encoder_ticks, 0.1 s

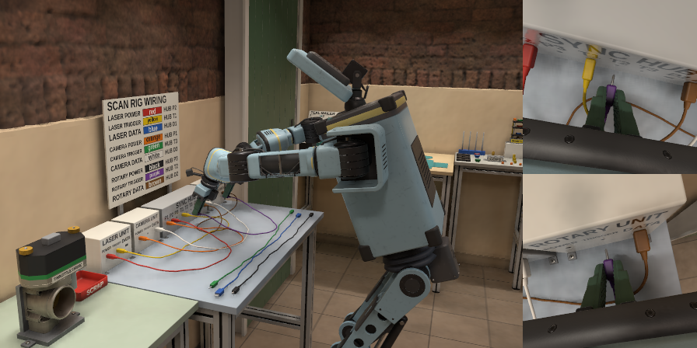R joints 110 34 -105 75 -108 56 -130, 673 -245 879, 42 0 -91, -1 -100 0, 12. L joints 104 4 -96 57 -115 66 -120, 673 20 879, 42 0 -91, 0 -100 0, 12. Torso joints 442. Base. Camera -213 1634 1454, 35 -91 -23, -93 -36 1
3296,2436,852,2903,822,2683,572,12,3231,2092,953,2694,736,2799,686,12,442,0,0,2048

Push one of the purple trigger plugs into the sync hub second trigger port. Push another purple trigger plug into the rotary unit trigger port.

3296,2432,853,2895,826,2683,567,0,3231,2086,954,2681,738,2798,680,0,442,0,0,2048
